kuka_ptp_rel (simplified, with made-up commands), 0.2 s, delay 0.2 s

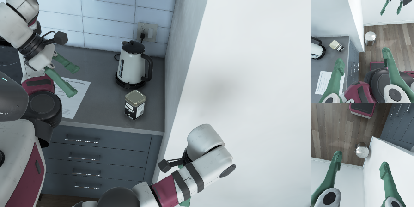R joints 102 -4 14 -157 109 -149, 518 77 1156, -2 2 -100, 2 100 2, 100. L joints 79 132 127 -40 102 59, 164 260 1344, 64 7 -77, 20 -98 7, 100. Torso joints 805. Camera 357 -281 1807, 7 72 -69, 99 3 13

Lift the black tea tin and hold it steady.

R: PTP_REL {A1 -4.31, A2 1.03, A3 5.13, A4 5.16, A5 2.57, A6 5.71}
L: PTP_REL {A1 -11.80, A2 -4.50, A3 -2.26, A4 -3.68, A5 -4.63, A6 -5.33}
